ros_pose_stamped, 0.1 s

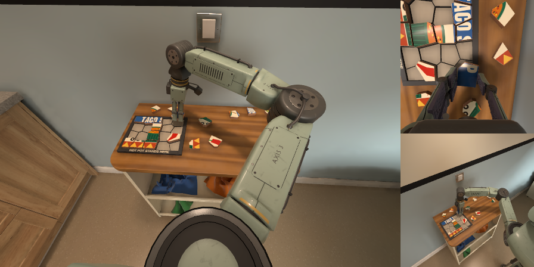R 720 159 912, 0 13 -99, 100 3 0, 43. Base. Camera 234 9 1342, 66 8 -75, 12 -99 0
pose: {position: {x: 0.7200, y: 0.1592, z: 0.9124}, orientation: {x: -0.695, y: -0.716, z: -0.044, w: 0.046}}
gripper: {position: 0.0432}
base: {forward: 0.0000, left: 0.0000, turn_left: 0.000}

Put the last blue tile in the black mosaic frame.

pose: {position: {x: 0.7116, y: 0.1622, z: 0.9064}, orientation: {x: -0.647, y: -0.760, z: -0.038, w: 0.051}}
gripper: {position: 0.0390}
